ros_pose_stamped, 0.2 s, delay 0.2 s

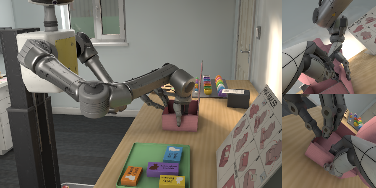R 677 -127 879, 0 -3 -100, -4 100 -3, 5, tips 17 43 132, 26 64 135, 7 64 134, -11 64 130. L 607 -117 954, 75 0 -67, -67 0 -75, 5, tips 17 -40 134, 25 -61 135, 7 -61 136, -11 -62 131. Base. Camera 755 -1296 1347, -20 94 -28, 98 20 -3
right_pose: {position: {x: 0.6772, y: -0.1274, z: 0.8794}, orientation: {x: 0.018, y: -1.000, z: 0.013, w: 0.000}}
right_gripper: {position: 0.0049}
right_thumb: {thumb_x: 0.0175, thumb_y: 0.0432, thumb_z: 0.1325}
right_index: {index_x: 0.0256, index_y: 0.0643, index_z: 0.1350}
right_middle: {middle_x: 0.0071, middle_y: 0.0644, middle_z: 0.1336}
right_ring: {ring_x: -0.0109, ring_y: 0.0638, ring_z: 0.1302}
left_pose: {position: {x: 0.6075, y: -0.1169, z: 0.9538}, orientation: {x: -0.647, y: 0.644, z: -0.288, w: 0.289}}
left_gripper: {position: 0.0054}
left_thumb: {thumb_x: 0.0167, thumb_y: -0.0397, thumb_z: 0.1344}
left_index: {index_x: 0.0253, index_y: -0.0612, index_z: 0.1354}
left_middle: {middle_x: 0.0067, middle_y: -0.0614, middle_z: 0.1357}
left_ring: {ring_x: -0.0114, ring_y: -0.0618, ring_z: 0.1312}
base: {forward: 0.0000, left: 0.0000, turn_left: 0.000}

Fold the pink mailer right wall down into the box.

right_pose: {position: {x: 0.6768, y: -0.1268, z: 0.8785}, orientation: {x: 0.018, y: -1.000, z: 0.014, w: 0.000}}
right_gripper: {position: 0.0000}
right_thumb: {thumb_x: 0.0105, thumb_y: 0.0546, thumb_z: 0.1284}
right_index: {index_x: 0.0244, index_y: 0.0565, index_z: 0.1324}
right_middle: {middle_x: 0.0070, middle_y: 0.0615, middle_z: 0.1325}
right_ring: {ring_x: -0.0109, ring_y: 0.0628, ring_z: 0.1303}
left_pose: {position: {x: 0.6115, y: -0.1173, z: 0.9508}, orientation: {x: -0.646, y: 0.645, z: -0.289, w: 0.288}}
left_thumb: {thumb_x: 0.0167, thumb_y: -0.0391, thumb_z: 0.1344}
left_index: {index_x: 0.0253, index_y: -0.0610, index_z: 0.1353}
left_middle: {middle_x: 0.0072, middle_y: -0.0619, middle_z: 0.1358}
